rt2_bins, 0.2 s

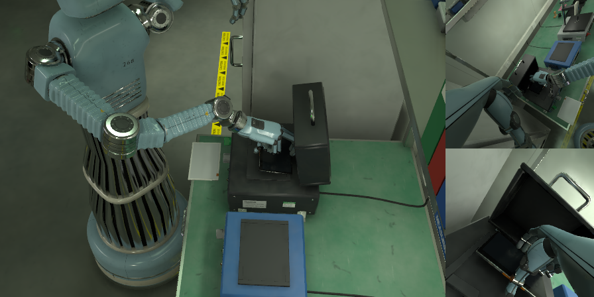R 527 258 942, 4 3 -100, 71 70 5, 93, tips 16 35 127, 26 143 127, 7 145 127, -9 64 61, -21 61 54. L 269 258 1332, -40 -15 -91, -85 -31 42, 108, tips 16 -23 126, 25 -155 127, 6 -155 127, -11 -156 122, -28 -156 103. Camera 1215 -524 2115, -51 43 -75, 66 75 -2

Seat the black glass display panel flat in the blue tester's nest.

0 126 126 131 129 127 128 72 128 129 128 128 127 128 128 127 128 128 128 127 128 129 127 128 128 128 128 128 128 0 128 128 128 128 128 128 128 128 128 128 128 128 128 128 128
